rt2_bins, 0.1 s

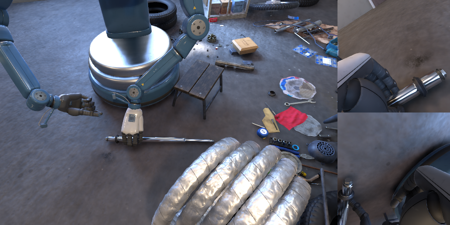R 436 -210 167, 24 93 -28, -74 -1 -67, 19, tips 21 38 177, 22 95 178, 9 62 106, -14 57 94, -30 56 85. L 528 -73 22, 4 -15 -99, -98 18 -7, 21, tips 21 -45 176, 29 -87 177, 6 -87 178, -17 -87 173, -39 -87 155. Camera 1190 78 1002, -64 8 -77, 15 99 -3

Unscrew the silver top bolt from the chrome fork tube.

0 128 128 128 128 128 128 219 128 128 128 128 128 128 128 128 128 128 128 128 128 128 128 127 128 131 126 128 127 244 128 128 128 128 128 128 128 128 128 128 128 128 128 128 128
